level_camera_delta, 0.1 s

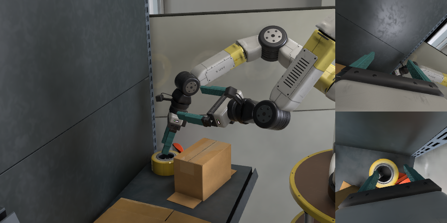R -41 725 1580, -35 94 0, -1 0 100, 84. L 56 441 1255, -73 7 68, 61 -40 69, 110. Camera 813, -2 35 94, 100 5 0

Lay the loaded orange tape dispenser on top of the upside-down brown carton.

R502500510500500500460 L500500500500500500500
